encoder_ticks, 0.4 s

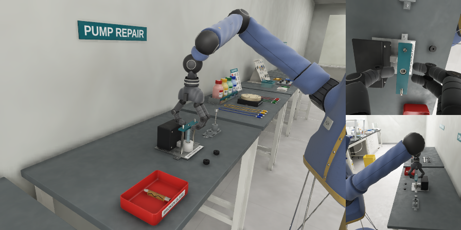R joints 128 22 -116 106 -70 31 19, 716 -40 935, -1 1 -100, -89 46 1, 38, tips 0 -31 159, 15 29 160, -15 30 160. Torso joints 464. Camera 715 891 1289, 7 -95 -31, -99 -9 4
3510,2295,724,3253,1255,2406,2264,38,0,-31,159,15,29,160,-15,30,160,464

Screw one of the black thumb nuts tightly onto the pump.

3547,2300,725,3290,1267,2432,2154,31,0,-27,159,15,26,160,-15,26,160,464
